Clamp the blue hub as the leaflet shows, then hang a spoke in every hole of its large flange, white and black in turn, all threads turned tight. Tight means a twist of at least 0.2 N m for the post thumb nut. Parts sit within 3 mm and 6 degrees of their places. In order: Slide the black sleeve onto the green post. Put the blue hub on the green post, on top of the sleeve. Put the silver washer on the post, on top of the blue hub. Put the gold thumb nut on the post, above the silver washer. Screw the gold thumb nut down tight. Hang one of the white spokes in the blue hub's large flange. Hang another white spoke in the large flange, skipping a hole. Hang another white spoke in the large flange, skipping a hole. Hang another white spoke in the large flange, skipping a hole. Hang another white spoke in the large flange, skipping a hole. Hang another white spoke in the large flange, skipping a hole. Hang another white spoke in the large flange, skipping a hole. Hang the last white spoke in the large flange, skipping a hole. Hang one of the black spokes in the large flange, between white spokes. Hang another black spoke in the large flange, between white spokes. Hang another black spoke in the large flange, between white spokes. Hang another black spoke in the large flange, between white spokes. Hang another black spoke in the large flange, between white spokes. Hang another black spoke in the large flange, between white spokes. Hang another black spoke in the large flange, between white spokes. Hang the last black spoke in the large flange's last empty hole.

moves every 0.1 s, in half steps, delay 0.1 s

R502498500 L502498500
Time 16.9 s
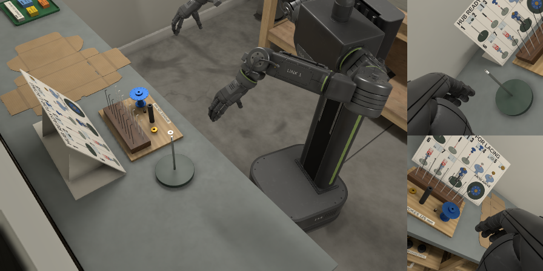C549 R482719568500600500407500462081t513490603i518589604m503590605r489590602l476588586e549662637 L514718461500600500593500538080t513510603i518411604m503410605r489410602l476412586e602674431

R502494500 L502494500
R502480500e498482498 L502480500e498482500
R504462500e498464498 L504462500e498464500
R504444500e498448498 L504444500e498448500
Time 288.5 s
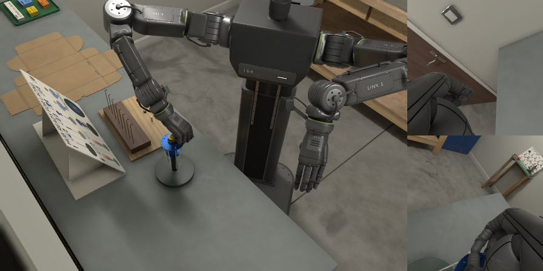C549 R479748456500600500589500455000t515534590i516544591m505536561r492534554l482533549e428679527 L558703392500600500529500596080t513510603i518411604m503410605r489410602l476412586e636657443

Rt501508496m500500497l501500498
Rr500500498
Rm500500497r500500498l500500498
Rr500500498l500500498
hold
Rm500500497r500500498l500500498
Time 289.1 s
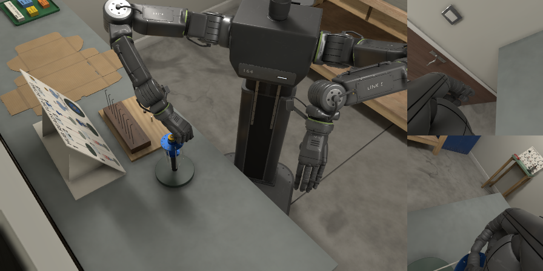C549 R479748456500600500589500455000t514534590i516544591m505536556r492533550l482533545e428679527 L558703393500600500529500596080t513510603i518411604m503410605r489410602l476412586e636657443

hold
hold
R500496502m500501499r500501499l500501499
R500490502
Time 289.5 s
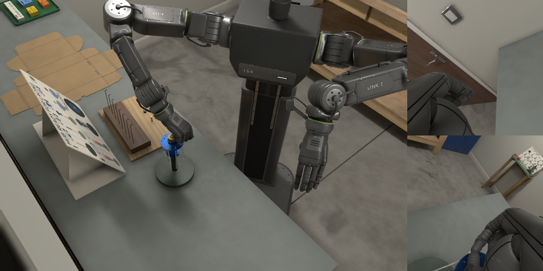C549 R479748456500600500589500455000t514534590i516544591m506537554r492533549l482533544e428679527 L558703393500600500529500596080t513510603i518411604m503410605r489410602l476412586e636657443

R500484502
R502482502t501505497i501495497m500501499r499501499l500501499
R502486502t501503499i501497499
Rm500500501r499501500l500501500
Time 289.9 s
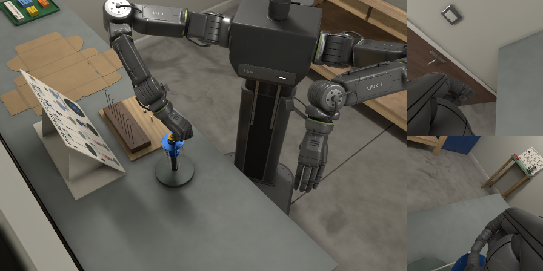C549 R479745456500600500590500455000t515534590i516544591m506538553r491535548l482535543e428679528 L558702393500600500529500596080t513510603i518411604m503410605r489410602l476412586e636657443

Rt500503498l500500501
Rt500504498
hold
hold
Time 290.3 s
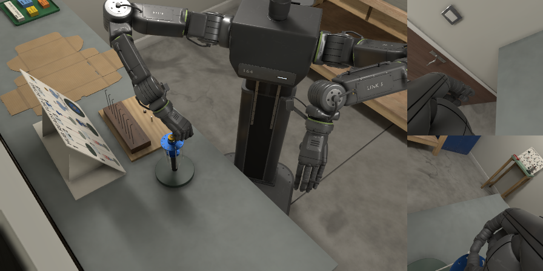C549 R479745456500600500589500455000t515534590i517544591m506538554r491535548l482535544e428679528 L558703392500600500529500596080t513510603i518411604m503410605r489410602l476412586e636657443

hold
R504482502502490502500t501507496i501494496m500500501r500500501
R504466500502476506500t501510494i501491494
R504464500504452510500t502511493i501490493m500500499r500501499
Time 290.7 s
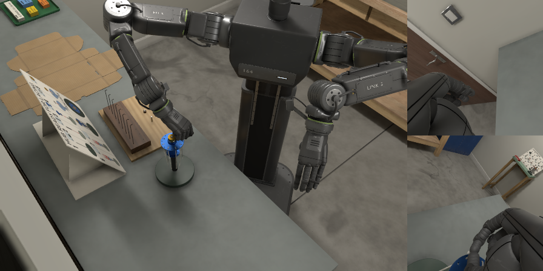C549 R479743456498600501592502460000t515535590i517544591m505538555r491535549l482535544e428678527 L558702393500600500529500596080t513510603i518411604m503410605r489410602l476412586e636657443

R506472500504428514500l500500499
R506484502504412514500t502512492i501488492
R506490502502404514500t503514491e529458419
R504494502500402514500t503516489i503485489e539446417
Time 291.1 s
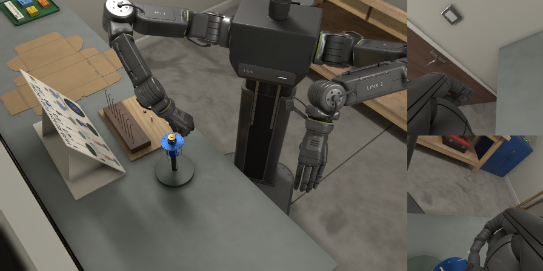C549 R479739456490600499599510505000t514535590i517544591m506538553r491536548l481535543e431672516 L558703392500600500529500596080t513510603i518411604m503410605r489410602l476412586e636657443

R502494504495402516500t504518487i503484487e543442425
R502496504494402514500t504520485i504482485e546444434
R502498506494402514500t505522482i505480483r500500499
R502500504494402510500i505480482e542460447
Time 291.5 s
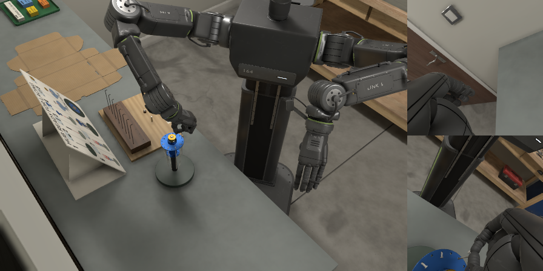C549 R479739456485598489580518558000t514535591i516544591m506538553r491536547l481535543e438663506 L558703393500600500529500596080t513510603i518411604m503410605r489410602l476412586e636657443

R500502504494402508500t505523481
R500504504494402506500e533474461
R500506504492402506500e535470469
R498506504492402504500t505521483i505481484m500500499
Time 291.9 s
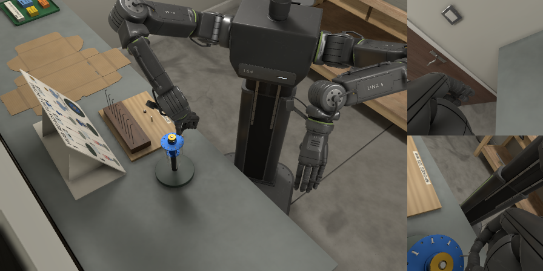C549 R479740456492597477535524591000t514535591i516544591m506538553r491536547l481535543e444658499 L558703392500600500529500596080t513510603i518411604m503410605r489410602l476412586e636657443

R498506504492404502500t505522482e523482483
R498512504494408502500t505521483i505480483
R498520502494418500500
R500528502496442500500
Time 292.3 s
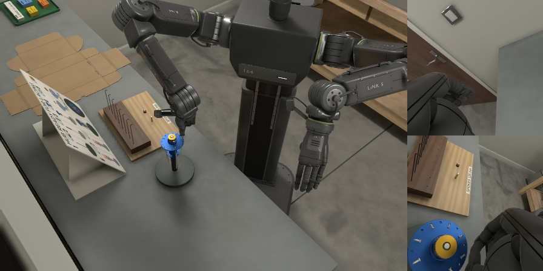C549 R479742456505596472483528594000t514536590i516543591m506538552r491536547l481535543e446656497 L558702393500600500529500596080t513510603i518411604m503410605r489410602l476412586e636657443

R500532502
Rt503515488i503486488m500500503r500500501l501500501
Rt501502497i500499497m500499505r500498505l501499503
Rt500491500i499509500m500498507l501498506
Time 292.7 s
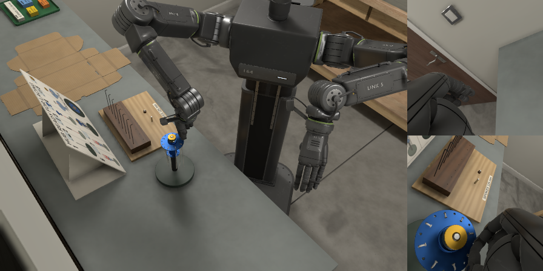C549 R479746455509596472470529591000t514536590i516543591m506537555r491535549l482534544e446658495 L558703392500600500529500596080t513510603i518411604m503410605r489410602l476412586e636657443

R500492504498502500500t500489501i499510501m500499505r500499506
R496472504500510500500t500491501
R490452506502524500500m500501503r500500503
R476444511504550500500t500499500l500500501
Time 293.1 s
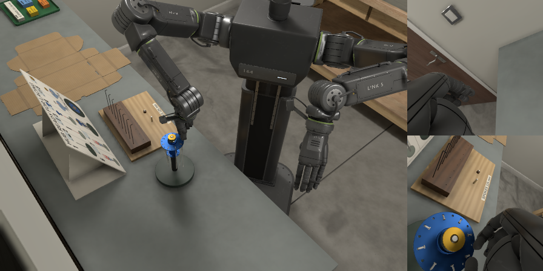C549 R479742456507596472475529592006t514526590i515553591m506536560r491534554l482533549e446657498 L558703392500600500529500596080t513510603i518411604m503410605r489410602l476412586e636657443

R463452517508576500500l500500501e495474540
R455470520510596500500e493480540
R451488522510604498500e485492539
R449504522510606498500e472510543
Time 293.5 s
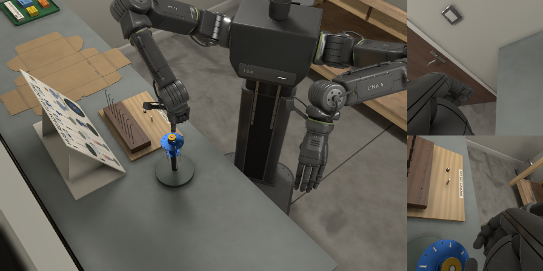C549 R471736459494597476523525594006t514526590i515553591m506537562r491534555l482533550e444654505 L558703393500600500529500596080t513510603i518411604m503410605r489410602l476412586e636657443

R447512524508606496500e466520549
R447516526508606494500e466526557
R449516526508606492500e466528565
R449516526506606492500
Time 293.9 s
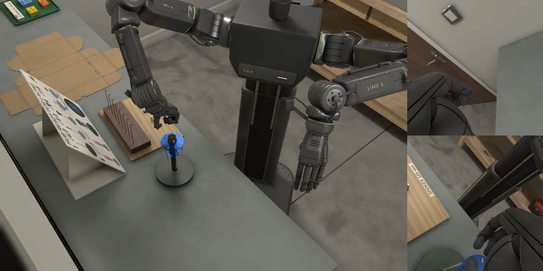C549 R463738462486598486569520569006t514526590i515553591m506537562r491534555l482533550e439656512 L558703392500600500529500596080t513510603i518411604m503410605r489410602l476412586e636657443

R449516526504606492500
R447518526502606492500
R447518528502606490500
R447518528500606490500
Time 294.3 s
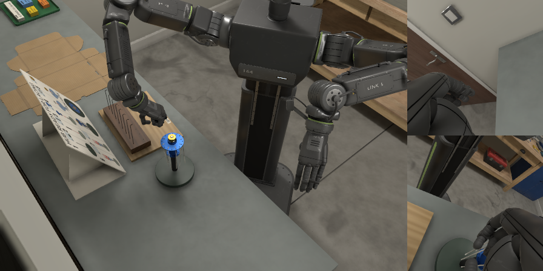C549 R453742467487599499599513508006t514526590i515553591m506537562r491534555l482533550e432665531 L558703393500600500529500596080t513510603i518411604m503410605r489410602l476412586e636657443

R447518528498606490500e490542602
R449518526496604490500e505512590
R451518526496604490500e519476575
R449516528494606492500e526468567
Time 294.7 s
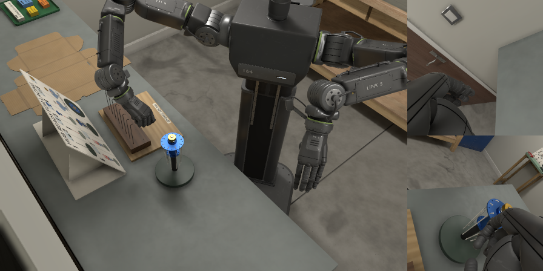C549 R444745472495600503585506448006t514526590i515553591m506537562r491534555l482533550e432669547 L557702393500600500529500596080t513510603i518411604m503410605r489410602l476412586e636657443

R447516530494604494500e528470565
R451514530492596496500e526478557
R459514527494582498500e523476539
R473508517496554500500e515480521
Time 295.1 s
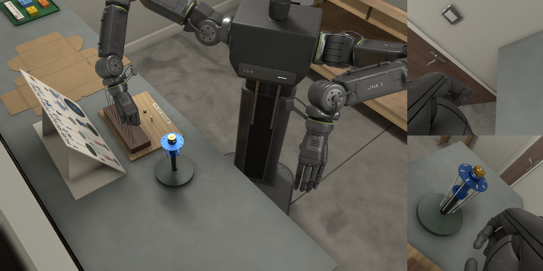C549 R435748476500600501544501410006t514526590i515553591m506537562r491534555l482533550e436664557 L558702393500600500529500596080t513510603i518411604m503410605r489410602l476412586e636657443

Re508486506
hold
R502498502
hold
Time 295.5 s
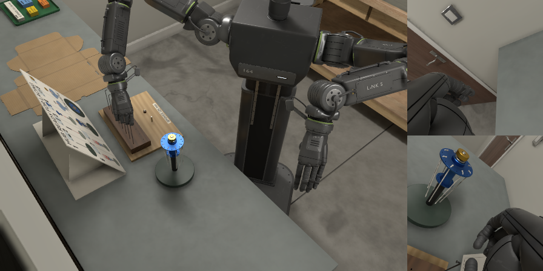C549 R434749477500600500533500405006t514526590i515553591m506537562r491534555l482533550e437662558 L558703392500600500529500596080t513510603i518411604m503410605r489410602l476412586e636657443

hold
hold
R502510504
R502522504
R502530504
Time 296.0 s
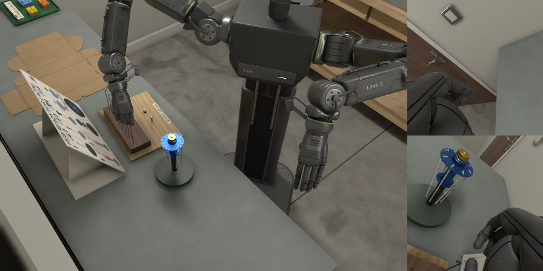C549 R434749477500600500533500406006t514526590i515553591m506537562r491534555l482533550e437663557 L558702393500600500529500596080t513510603i518411604m503410605r489410602l476412586e636657443

R502530504
R502524504
R502518502
hold
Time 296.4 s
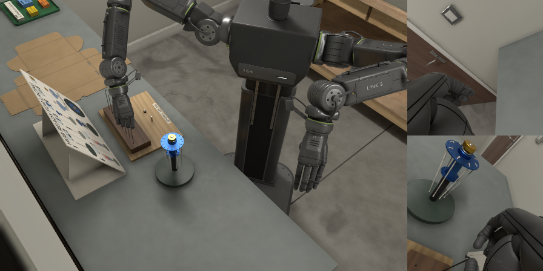C549 R434754477500600500533500406006t514526590i515553591m506537562r491534555l482533550e436665557 L557703393500600500529500596080t513510603i518411604m503410605r489410602l476412586e636657443

hold
R502500502
hold
Rt500504500i500495500
hold
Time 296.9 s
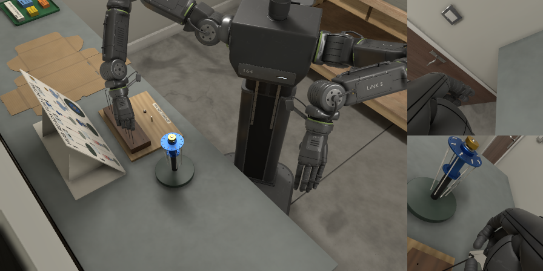C549 R434755477500600500533500406006t514526590i515553592m506537562r491534555l482533550e435666556 L558703393500600500529500596080t513510603i518411604m503410605r489410602l476412586e636657443

Rt500504500i500495500
Rt500503500i500495500
Ri500495500
Rt500503500i501495500
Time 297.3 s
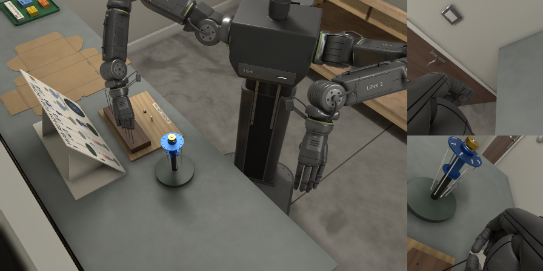C549 R434755477500600500533500406000t514531590i516545592m506537562r491534555l482533550e435666556 L558703393500600500529500596080t513510603i518411604m503410605r489410602l476412586e636657443

Rt500503500
Rt500504500
Rt500504500
Rt501502498i501496497
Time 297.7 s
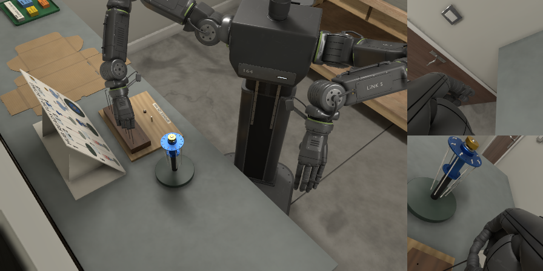C549 R434755478500600500533500406000t514534591i516544592m506537562r491534555l482533550e435666556 L558702393500600500529500596080t513510603i518411604m503410605r489410602l476412586e636657443

R502494500t501504496i501493495m500500498r500500498l500501498
R500486500t501507495i501490494m500500497l501500498
R500476500i501492494r500500497l501500498
R502470500i501492495m500500497l501500498
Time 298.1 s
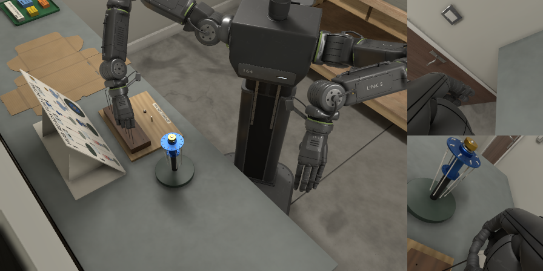C549 R433754477499600500533500406000t514533590i517542592m506537559r491534553l482533548e436665557 L557703392500600500529500596080t513510603i518411604m503410605r489410602l476412586e636657443

R504474502t501509495r500500498
Rm500500497r500500498l500500498
R502492502
Rm500500497r500500498l500500498
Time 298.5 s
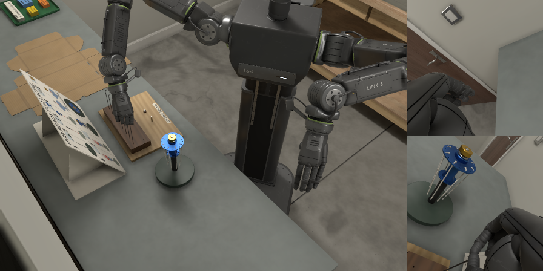C549 R434750477499600500533501406000t514533590i516542592m506537556r492534551l482533546e437664558 L558702393500600500529500596080t513510603i518411604m503410605r489410602l476412586e636657443

hold
Rm500500498r500501498l500501498
R502496502
R502482502
R502464502m500501499r500501498l500501499
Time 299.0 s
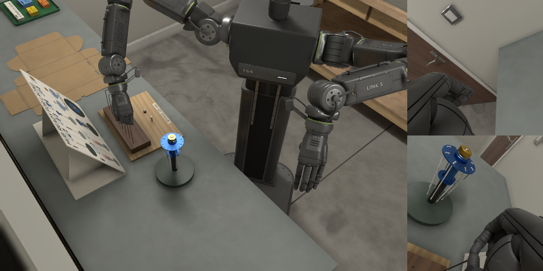C549 R433750477500600500533500406000t514533590i516542592m506537554r492535549l482534544e437664558 L558703393500600500529500596080t513510603i518411604m503410605r489410602l476412586e636657443

R502442502
R502426502
R504406502
R506390500e527482535
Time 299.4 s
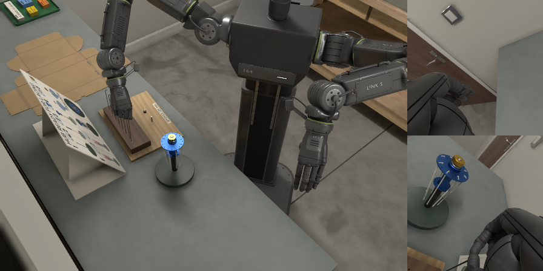C549 R433741477499600500533500406000t514533590i516542592m506538553r492535547l482535543e441659561 L558703393500600500529500596080t513510603i518411604m503410605r489410602l476412586e636657443

R514382496e527480533
R528382491e525478523
R557400478e518478509
R585422465
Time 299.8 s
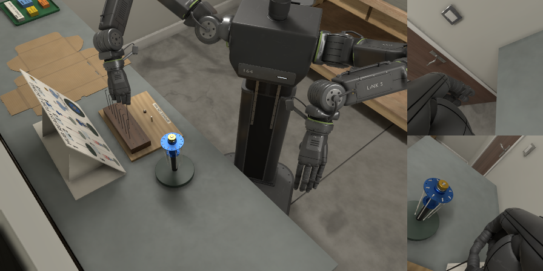C549 R436721476499600500533501406000t514533590i516542592m506538553r492535547l482535543e445655566 L558702393500600500529500596080t513510603i518411604m503410605r489410602l476412586e636657443

R606440458
R614452454
R618456452e509460458
R618462452498500498500e510460450
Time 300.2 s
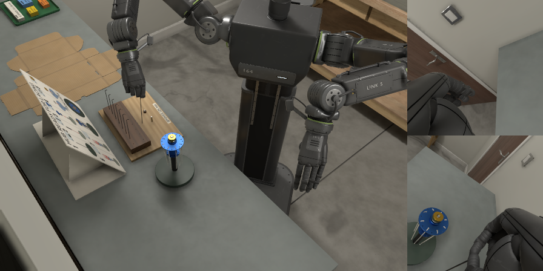C549 R453711469499600501533501406000t514533590i516542592m506538553r492535547l482535543e448648561 L558703392500600500529500596080t513510603i518411604m503410605r489410602l476412586e636657443

R608478458e506468448
R591500465e504472446
R561522478e502480456
R530532489
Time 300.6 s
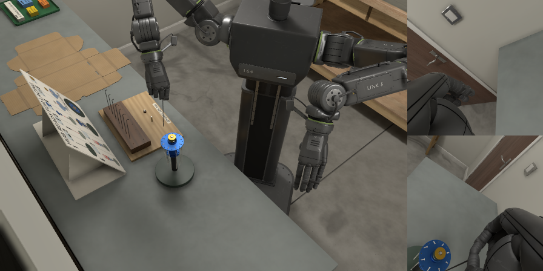C549 R468707462498600501533502405000t514533590i516542592m506538553r492535547l482535543e449643554 L558703392500600500529500596080t513510603i518411604m503410605r489410602l476412586e636657443

R512528498
hold
hold
hold
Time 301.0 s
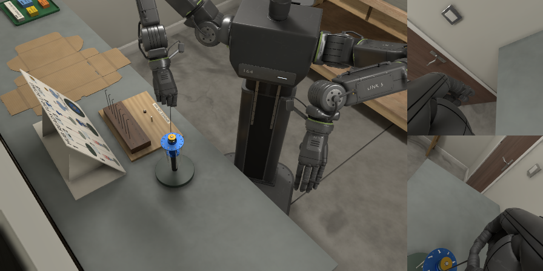C549 R472712461499600500533501405000t514533590i516542592m506538553r492535547l482535543e449641550 L558703392500600500529500596080t513510603i518411604m503410605r489410602l476412586e636657443

hold
R504506508
R505512516
R505516520
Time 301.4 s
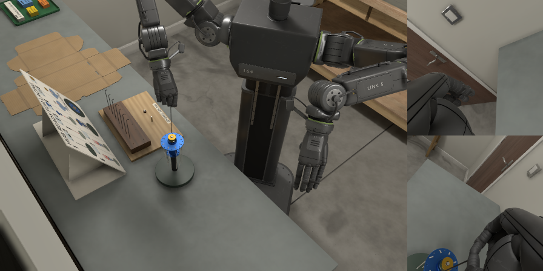C549 R472713461500600500533500406000t514533590i516542592m506538553r492535547l482535543e449641551 L558703392500600500529500596080t513510603i518411604m503410605r489410602l476412586e636657443

R505516518
R504516512
R502514506
R502514502
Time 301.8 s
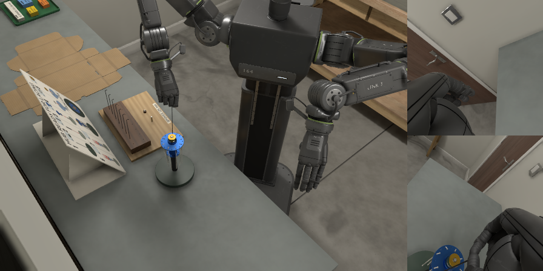C549 R473716464500600500533500405000t514533590i516542592m506538553r492535547l482535543e450641551 L558702393500600500529500596080t513510603i518411604m503410605r489410602l476412586e636657443

R500512500
hold
hold
hold
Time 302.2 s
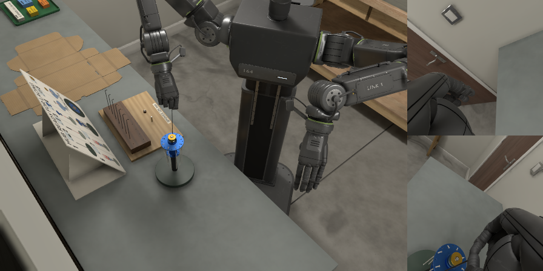C549 R473718463500600500533500406000t514533590i516542592m506538553r492535547l482535543e450641550 L558703392500600500529500596080t513510603i518411604m503410605r489410602l476412586e636657443

hold
R500516500502516500500t504515491i503487491m500500501r500500501l500500501
R498530498506530502500t505521484i505482484e556434442
R500534496510544502500t505523482i505480482r500501500e573424426
R502526496512548502500t505524481i505480481e552448438
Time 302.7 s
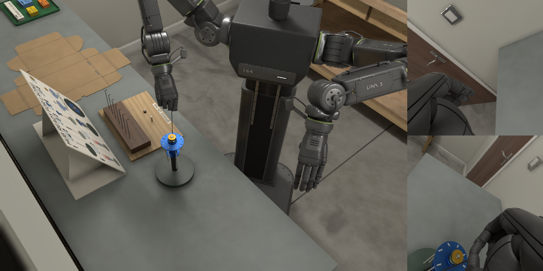C549 R472721463499600502522503403000t514533591i516542592m506538554r492535548l481535543e456633543 L557702393500600500529500596080t513510603i518411604m503410605r489410602l476412586e636657443

R502520498512552500500m500500499l501500499e528474453
R498518498512558500500e505494460
R496522496514574498500e480512455
R494526494516590497500e458532447
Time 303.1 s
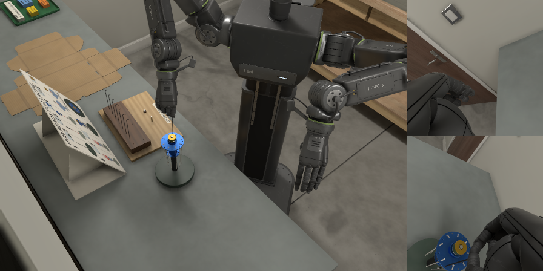C549 R472725463501599511492511401000t514534591i516542592m506538553r492536547l482535543e459630536 L558703392500600500529500596080t513510603i518411604m503410605r489410602l476412586e636657443

R494530492514600494500e442546440
R492532494512604492500t505520485i504482485e438558436
R494534498510606492500t505517487i504484488m500500501l500500501e438566436
R494534502508606490500t504515490i503487491r500499501e444570436
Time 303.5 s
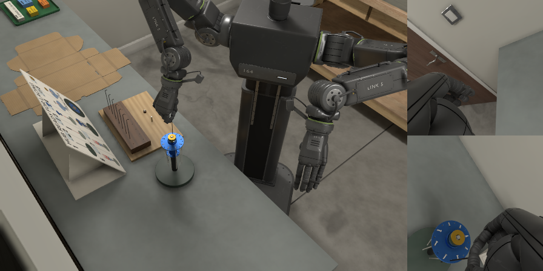C549 R472729462510598517446520418000t514534591i516542592m506538553r492536547l482535543e452636528 L558703392500600500529500596080t513510603i518411604m503410605r489410602l476412586e636657443

R496536504506606490500t503512492i502490493m500499502r500499502l500499502e464554435
R496540504504602492500t503511493i502491494m500499503e488532434
R498550504502594492500e490536436
R500554502500578494500t503512492i502490493r500500501l500500501e488540444
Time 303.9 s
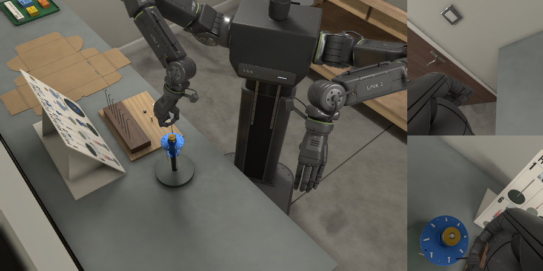C549 R471736461525596510410527465000t514533591i516542592m506537555r492535549l482534544e445646518 L558702393500600500529500596080t513510603i518411604m503410605r489410602l476412586e636657443

R500552502500550496500
R500542504t502509495i501493496
R500524504500508500500t500502499i500498499
R500508502t500499500i500501500r500500499l500500499
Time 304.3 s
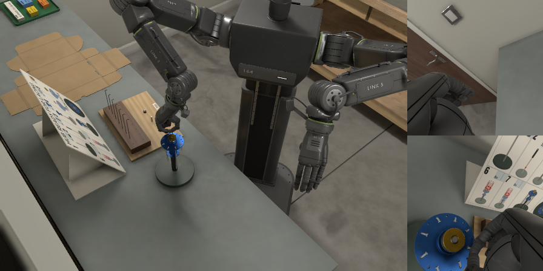C549 R471744461529596501404529498000t514533591i517542592m506537556r492535550l482534545e443651510 L558703392500600500529500596080t513510603i518411604m503410605r489410602l476412586e636657443

R500498502t499498500
R500490502t500497500i499502500
R500478502t500497500i499503500
R502470502t501494500i499508500m500500502r500500502l500500501
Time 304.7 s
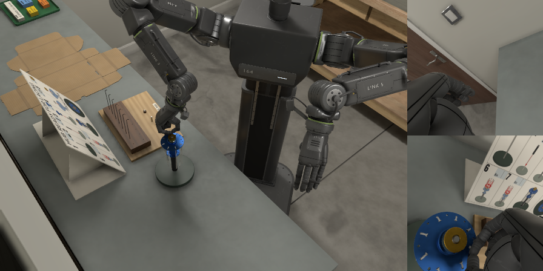C549 R471745461529596501404529499000t514531591i516544592m506537556r492535549l481534544e443651510 L558703392500600500529500596080t513510603i518411604m503410605r489410602l476412586e636657443

R502476502i499508500m500500504r500498503l500500503
Rt500497500m499500504r500498503
Rm499500504r500498503l500500503
Rm500500502r500500503l501499503
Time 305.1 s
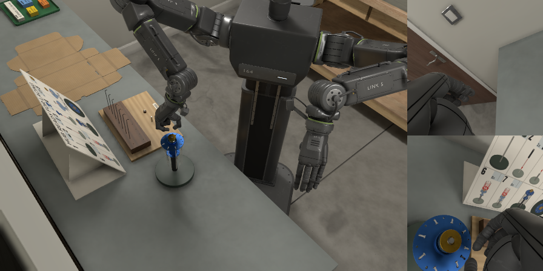C549 R471741461529596501404529499006t514526591i515551592m506537560r492534552l481534547e444650511 L558702393500600500529500596080t513510603i518411604m503410605r489410602l476412586e636657443

Rr500501503
Rt501501499m500500501
hold
R502496502
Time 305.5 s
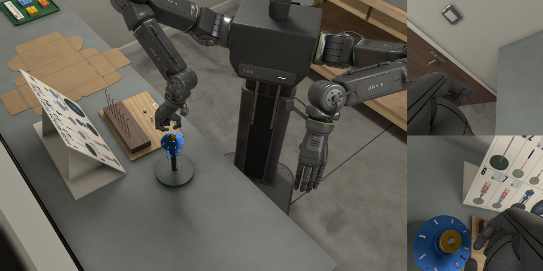C549 R471741461529596501404529499006t514526591i515552592m506537562r492534555l482533550e444650511 L558703392500600500529500596080t513510603i518411604m503410605r489410602l476412586e636657443

R502478502
R500456502
R500440500500490502500
R502436498500478504500
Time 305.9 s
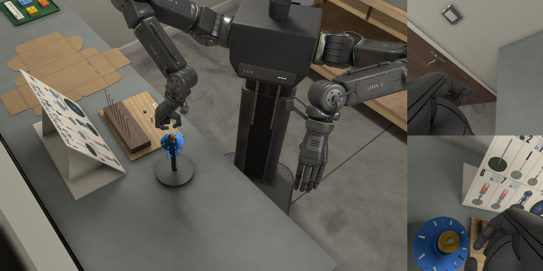C549 R471737461529596501404529499005t515527590i515552592m505536562r492534555l482533550e444648515 L558703392500600500529500596080t513510603i518411604m503410605r489410602l476412586e636657443

R504448494500466508500
R504460492498460510500
R504472490498456510500
R502476490498454510500
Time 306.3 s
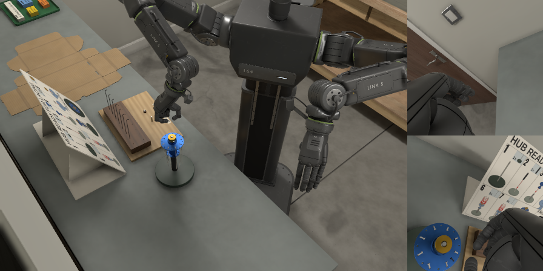C549 R471729460525597505405526483005t515527590i515552592m505536562r492534555l482533550e445646518 L558702393500600500529500596080t513510603i518411604m503410605r489410602l476412586e636657443

R502478490496454510500
R502476492496452510500
R504478492496452510500
R504476492494454510500
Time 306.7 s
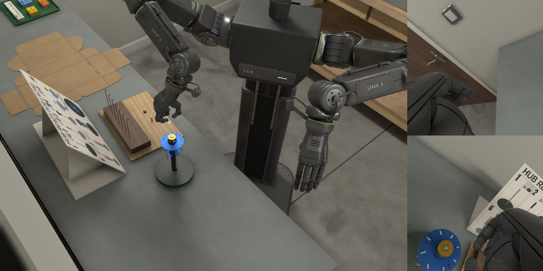C549 R471725458517598509413519454005t515527590i515552592m505536562r492534555l482533550e444646522 L558703392500600500529500596080t513510603i518411604m503410605r489410602l476412586e636657443

R504478492494454508500
R504478492492454508500e481518527
R502478492492454508500e479524529
R502478492492454508500
